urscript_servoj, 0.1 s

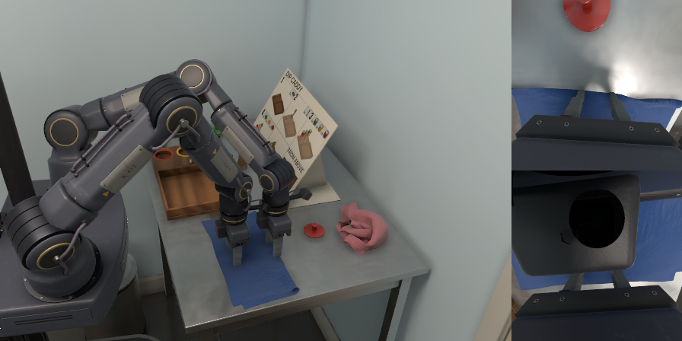R joints -28 58 -9 99 -20 33 31, 443 -30 13, 0 0 -100, 16 -99 0, 46. L joints -8 72 23 69 -50 59 -120, 551 -12 14, 0 0 -100, 17 -99 0, 46. Torso joints 575. Base. Camera 323 -946 900, 15 81 -56, 98 -17 2
servoj([-0.4833, 1.0118, -0.1613, 1.7305, -0.3492, 0.5709, 0.5352]) # right
rq_move(148) # right
servoj([-0.1380, 1.2620, 0.4048, 1.2066, -0.8777, 1.0276, -2.0876]) # left
rq_move(148) # left
set_torso([0.575])
set_base([0.000, 0.000, 0.0000])

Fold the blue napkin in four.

servoj([-0.4803, 1.0186, -0.1611, 1.7272, -0.3491, 0.5687, 0.5341]) # right
servoj([-0.1375, 1.2676, 0.4036, 1.2013, -0.8777, 1.0271, -2.0902]) # left
set_torso([0.574])
set_base([0.000, 0.000, -0.0002])
